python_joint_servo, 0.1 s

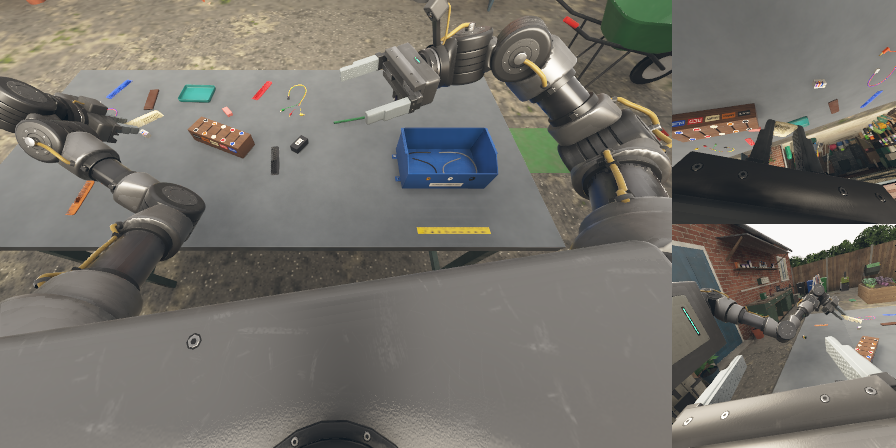R joints 64 47 -50 107 -43 42 -112, 481 -105 1171, -20 97 -10, 98 20 2, 110. L joints 52 1 47 83 -11 -98 -79, 700 476 996, 65 -15 -74, 58 72 37, 26. Torso joints 748. Base. Camera 112 -10 1423, 44 -7 -90, -15 -99 0
right.servo_j([1.114, 0.816, -0.868, 1.864, -0.756, 0.738, -1.956])
right.gripper.move(0.110)
left.servo_j([0.915, 0.025, 0.827, 1.445, -0.190, -1.705, -1.376])
left.gripper.move(0.026)
torso.move(0.748)
base.move(0.000, 0.000, 0.000)

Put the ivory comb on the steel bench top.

left.servo_j([0.975, 0.047, 1.038, 1.353, -0.121, -1.725, -1.370])
left.gripper.move(0.000)
